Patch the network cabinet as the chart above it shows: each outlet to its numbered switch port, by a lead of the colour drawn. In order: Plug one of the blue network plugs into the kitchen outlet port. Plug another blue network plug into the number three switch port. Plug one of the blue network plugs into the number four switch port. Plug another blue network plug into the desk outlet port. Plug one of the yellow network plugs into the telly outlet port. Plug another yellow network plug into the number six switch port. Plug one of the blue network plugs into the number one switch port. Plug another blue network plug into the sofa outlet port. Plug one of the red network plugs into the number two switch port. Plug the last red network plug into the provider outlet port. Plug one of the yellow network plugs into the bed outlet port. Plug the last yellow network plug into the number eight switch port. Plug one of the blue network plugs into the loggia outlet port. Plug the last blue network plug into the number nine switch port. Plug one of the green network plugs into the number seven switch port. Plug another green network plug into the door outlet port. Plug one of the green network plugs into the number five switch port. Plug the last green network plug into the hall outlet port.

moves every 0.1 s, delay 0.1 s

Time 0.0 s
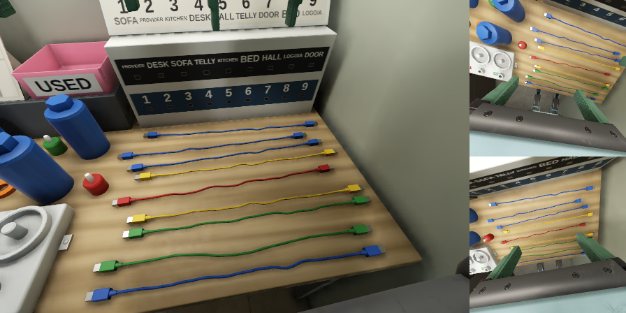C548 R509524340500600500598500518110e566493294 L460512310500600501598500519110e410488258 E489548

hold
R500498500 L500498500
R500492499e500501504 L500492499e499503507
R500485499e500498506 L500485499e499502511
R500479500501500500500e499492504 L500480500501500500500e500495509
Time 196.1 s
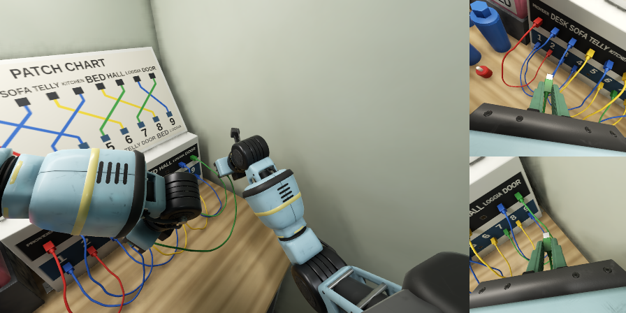C534 R491606382466575557586500551015e546610299 L441604322435574517527501596015e420527274 E478534

R477498512500483500500 L491503543501518500500
R477498512501483500500 L490509543501518499500
R478498512501484500500 L489515541500517499500
R482499510500487500500 L488524533500512500500
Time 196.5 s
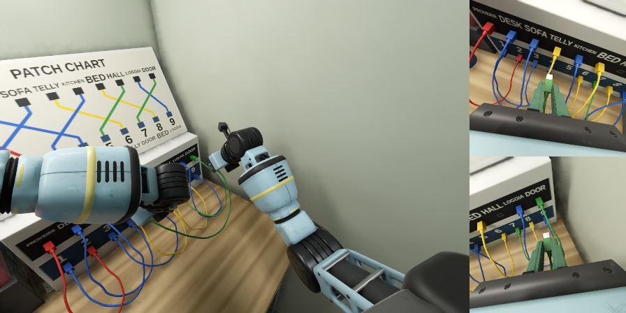C534 R481606388453575547570500571015e544603305 L437606340442574534551500586015e419531274 E478534

R487499508500491501500 L488532524501508500500
R492499505500494500500 L489537516
R495499503500496500500 L491536511
R496500502 L495532512
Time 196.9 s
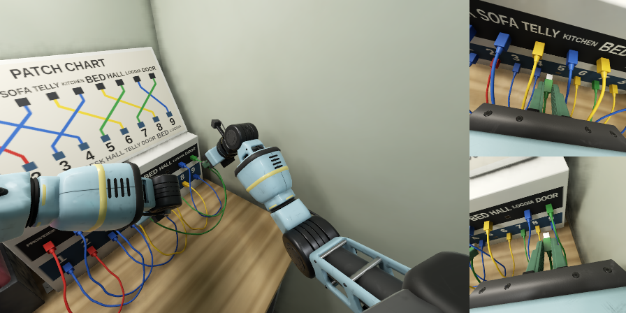C534 R476605391447574540560500580015e542597309 L432620350446574539559500581015e419541276 E478534

R498500502500499500500 L498527515
R499500501 L502520517
L504514516
L503508510
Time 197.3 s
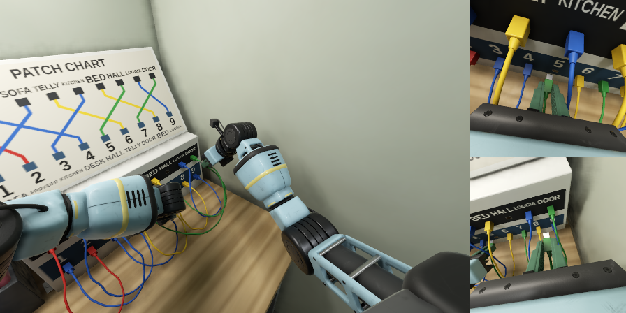C534 R475605391446574539559500581015e541596310 L432630357446574539559500581015e424552278 E478534

hold
hold
hold
hold
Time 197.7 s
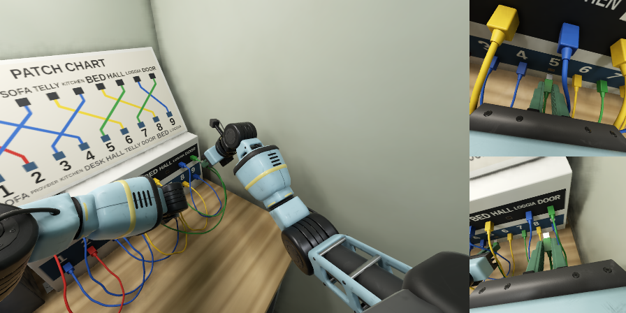C534 R475605391446574540559500581015e541596310 L432631359446574540559500581015e427554278 E478534

L499499502
L496499504501500499500
L494500505
L492500506
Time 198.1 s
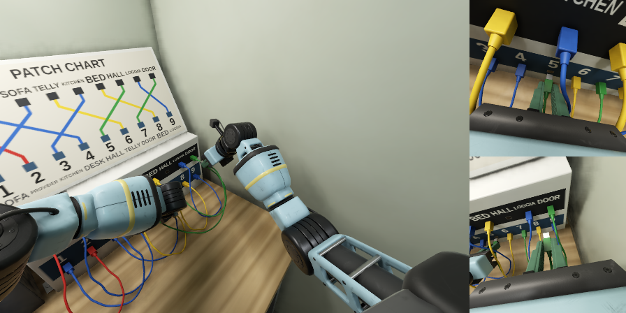C534 R475605391446574540559500581015e541596310 L431631360446574540559499581015e427555278 E478534

L492500506
L493500505
L494500504
hold
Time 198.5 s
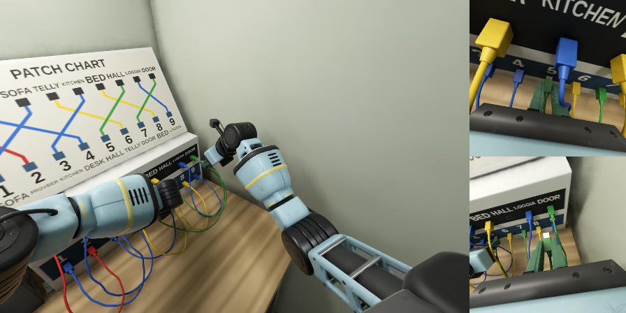C534 R475605391446574540559500581015e541596310 L428631362447575540559499581015e426556278 E478534

hold
hold
L493501505
L491501507
L490501507
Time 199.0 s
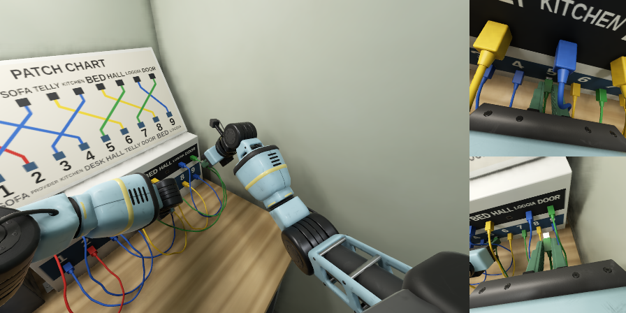C534 R475605392446574540559500581015e541596310 L428631362447575540559499581015e427556279 E478534

L489501508
hold
L493501505
L498500501
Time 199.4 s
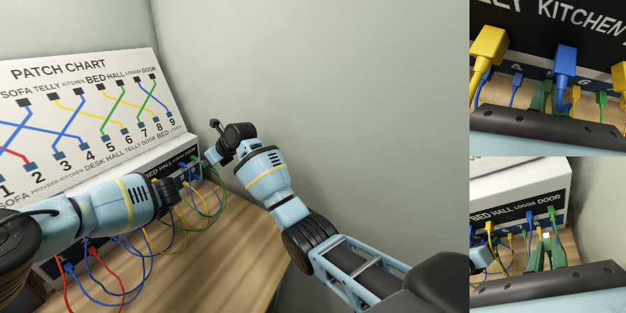C534 R475605392446574540559500581015e541596310 L427631363447575540559499581015e427557279 E478534

L502500498
L503499497
hold
L500500499
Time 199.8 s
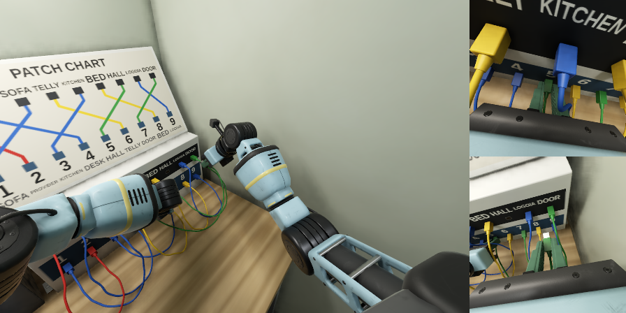C534 R475605391446575539559500581015e542596309 L428631362447574541559498580015e427556278 E478534

L498500501
hold
L498500501
hold
hold
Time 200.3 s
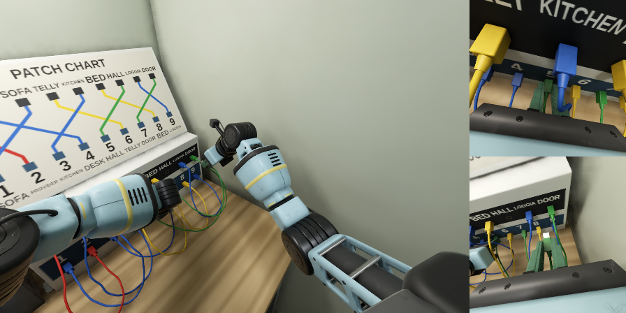C534 R475605391446574540559500581015e541596310 L427631363447574540559499581015e427556278 E478534

L498500501500500500517
hold
hold
hold
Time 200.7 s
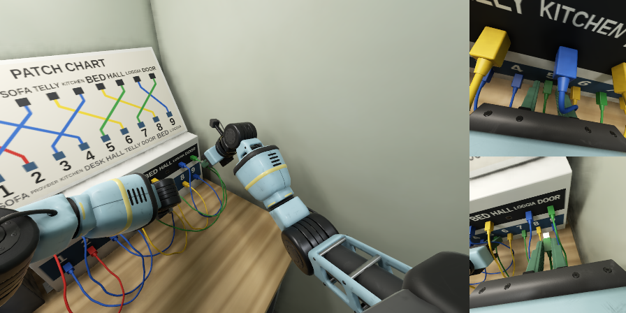C534 R475605391446574540559500581015e541596310 L427631363447574541559499581032e427556278 E478534

L502495498
L507485495499500501500
L510475490
L512467485
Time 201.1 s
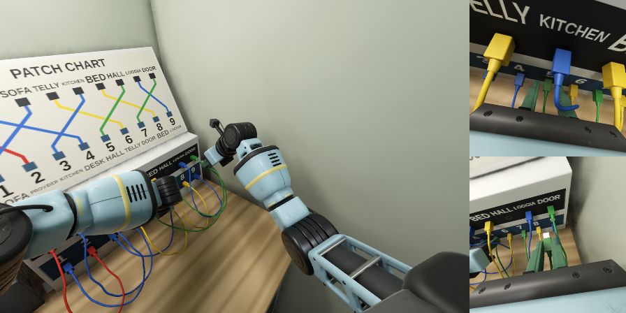C534 R475605391446574540559500581015e541596310 L429627361446574540559500580032e426554278 E478534

R500500499 L512462481499499500500
R498500497 L513459478
R491500490 L510463472
R481500479 L504472465
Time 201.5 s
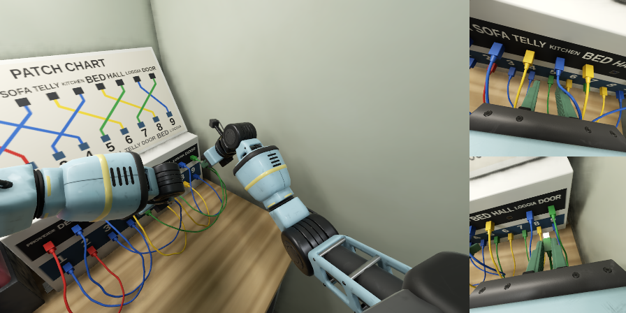C534 R474605390446574540559500581015e541596309 L434611352446574540559500581032e421540276 E478534

R472501469 L497483462
R466500464 L493492464
R465503474 L493497472
R466509494 L496499483
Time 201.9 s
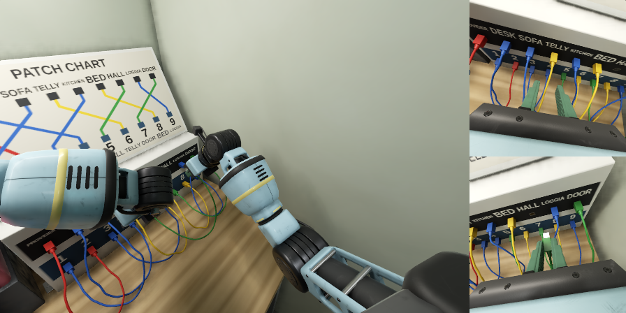C534 R462605378446574540559500580015e536601305 L433604337446574540559500581032e412529271 E478534

R470512509 L498500493
R476510514
R485506511
R493502505
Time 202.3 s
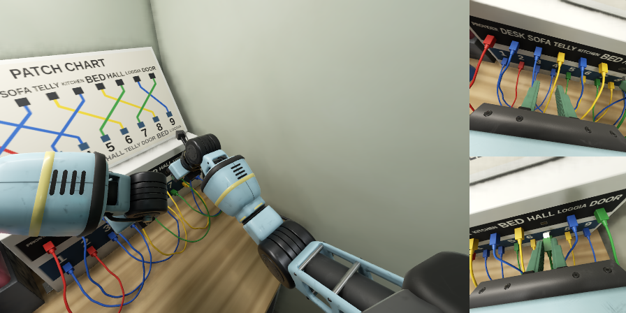C534 R450610380446575539559500581015e528596304 L432604334446574539559500581032e409527269 E478534

hold
hold
hold
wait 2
R496500504
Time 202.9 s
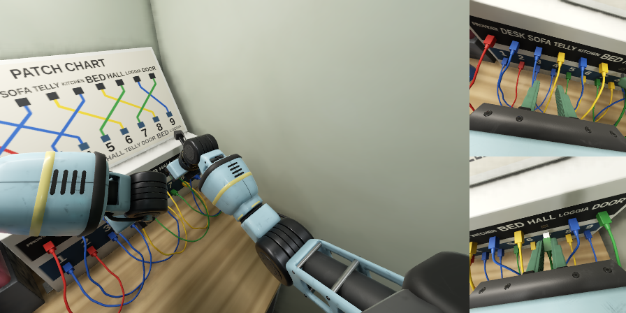C534 R449610381446574540559500581015e527594305 L432604334446574539559500581032e409527269 E478534

R492501507
R490500507
R491500505
R492500505
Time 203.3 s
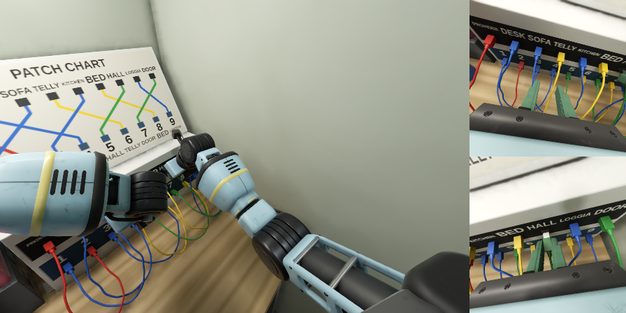C534 R446610383446575539559500581015e525591306 L432604334446574539559500581032e409527269 E478534

R493500506500500500500
hold
R497500503500500500500
hold
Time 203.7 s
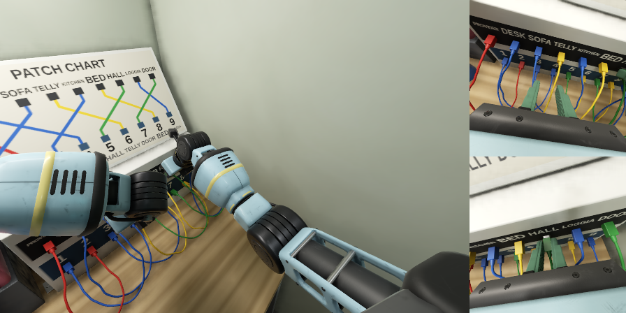C534 R444610385447575539559500581015e522587307 L432604334446574539559500581032e409527269 E478534

hold
R494501505
R491501507
R491501507
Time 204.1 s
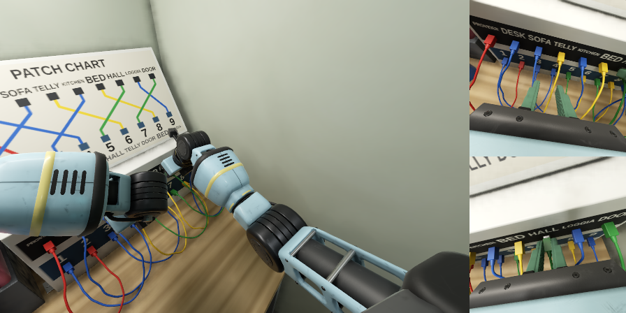C534 R444610385447576538559500581015e521586308 L432604334446574539559500581032e409527270 E478534

R492501506
hold
R493501506
R498500502
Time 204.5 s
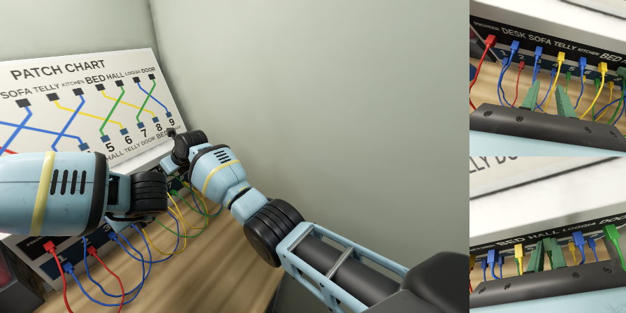C534 R442610386447576538559500581015e520583309 L432603335445574539559500581032e409528270 E478534

R503500498
R504499498
R502499498
R500499500
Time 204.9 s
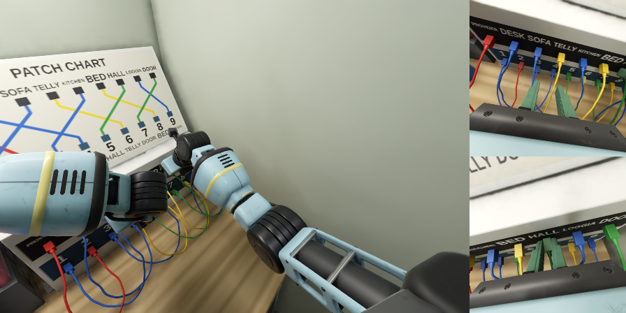C534 R444610385447575539559500581015e523587306 L432604334446574539559501581032e410527269 E478534

R498500502
R497500502
hold
hold
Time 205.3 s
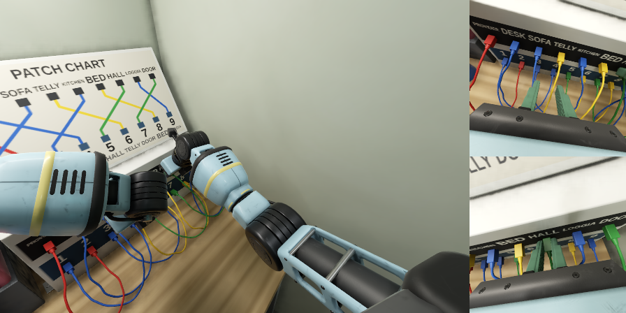C534 R443610386447575539559500581015e521585307 L432604334446574539559500581032e409527269 E478534

R498500502501500501517
hold
R499501501500500500500
hold
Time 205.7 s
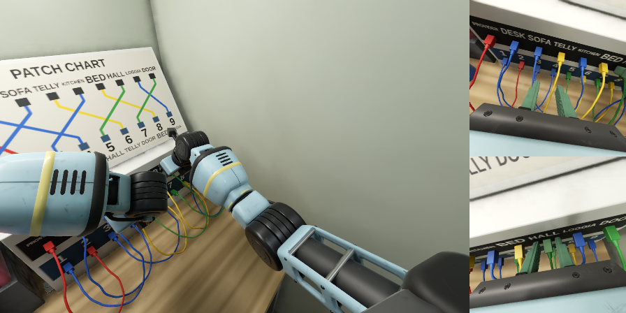C534 R443610386446575539559500581032e521585307 L432604334446574539559500581032e409527269 E478534

R502498499
R507491495
R514484491501501501500
R526481488 L500497500
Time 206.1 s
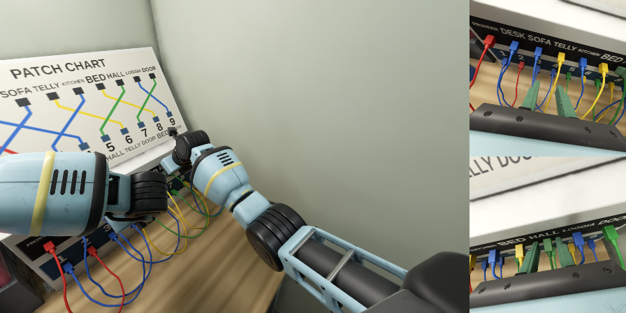C534 R444609385446575539559500581032e522586307 L432604334446574539559500581032e409527269 E478534

R537482488 L501493500
R545483495 L501488500
R548485503 L501484500
R549487508 L500482500
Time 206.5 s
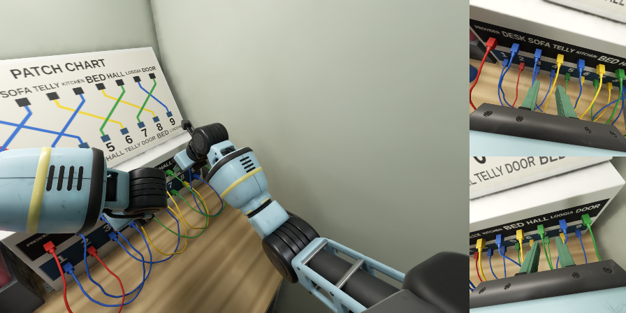C534 R458601381446574540560500580032e532596306 L432601334446574539559500581032e409526269 E478534

R547488509 L500481500
R539490507 L500485500
R529492505 L500488500500501500500
R516496503
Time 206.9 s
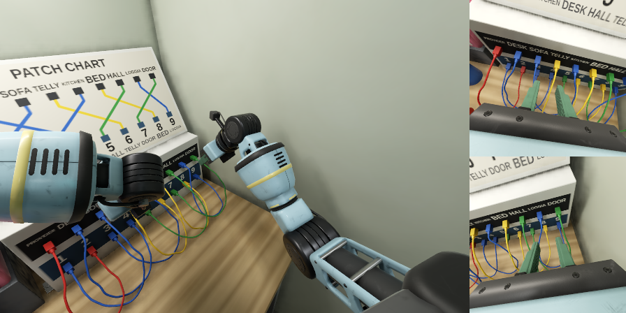C534 R478595384446574540560500580032e543598309 L432593334446574539559500581032e408522267 E478534

L499498500
hold
L500500500
R500500500
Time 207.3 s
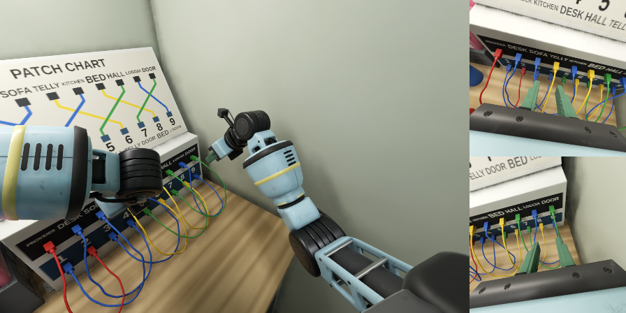C534 R482594385446574540560500580032e546598310 L432592334446574540560500580032e408521266 E478534

hold
hold
hold
hold
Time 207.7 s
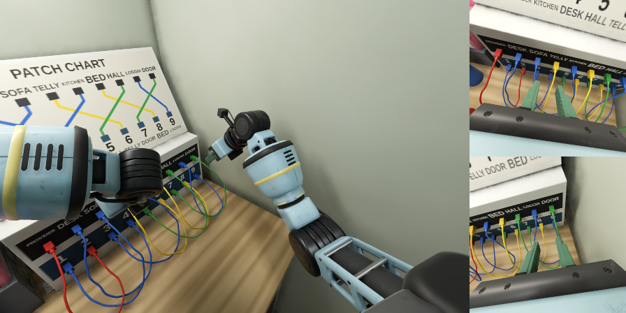C534 R482594385446574540560500580032e546598310 L432592334446574540560500580032e408521266 E478534

hold
hold
hold
hold
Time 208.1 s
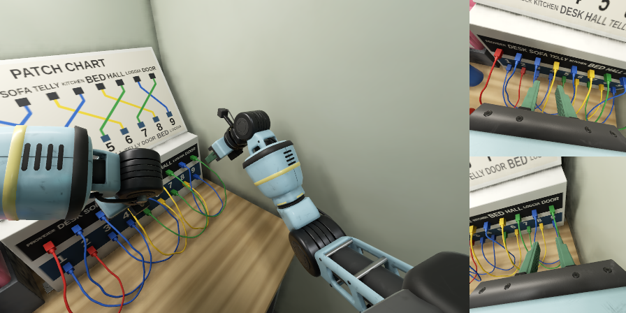C534 R482594385446574540560500580032e546598310 L432592334446574540560500580032e408521266 E478534

done
